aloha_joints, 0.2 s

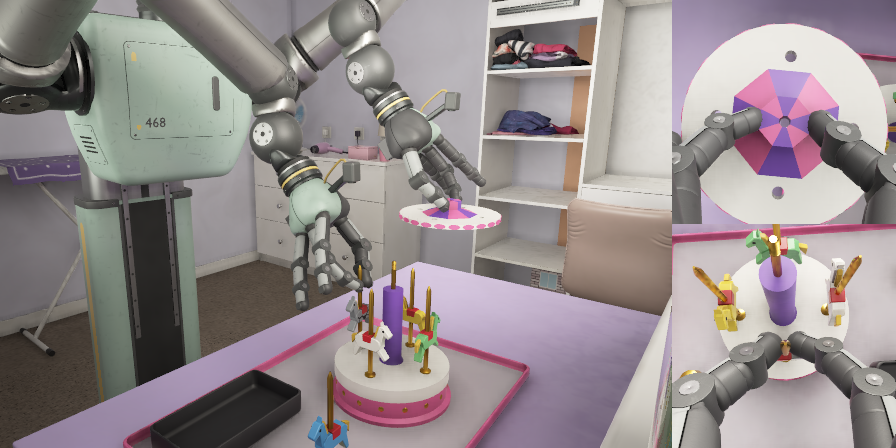R joints 115 2 -118 117 -67 -28 -74, 530 27 153, 63 7 -77, 14 -99 2, 1, tips 0 -10 145, 23 92 138, 0 9 147, -23 92 138. L joints 135 32 -129 129 -66 -13 -81, 548 205 242, 56 14 -81, 17 -98 -5, 26, tips 0 23 145, 23 -87 141, 0 -21 146, -23 -77 145. Torso joints 654. Camera 951 -428 373, -69 68 -23, 70 71 0
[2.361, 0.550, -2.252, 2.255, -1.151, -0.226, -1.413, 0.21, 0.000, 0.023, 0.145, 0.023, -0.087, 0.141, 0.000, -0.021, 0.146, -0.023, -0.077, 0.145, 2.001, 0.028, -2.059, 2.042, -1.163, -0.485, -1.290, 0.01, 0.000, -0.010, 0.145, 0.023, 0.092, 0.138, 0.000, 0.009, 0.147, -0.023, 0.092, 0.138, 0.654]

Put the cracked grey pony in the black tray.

[2.362, 0.550, -2.252, 2.257, -1.152, -0.226, -1.412, 0.09, 0.000, 0.013, 0.141, 0.023, -0.090, 0.140, 0.000, -0.005, 0.141, -0.023, -0.077, 0.146, 2.033, 0.047, -2.031, 2.059, -1.178, -0.447, -1.288, 0.00, 0.000, -0.001, 0.141, 0.023, 0.085, 0.141, 0.000, -0.005, 0.141, -0.023, 0.085, 0.141, 0.654]
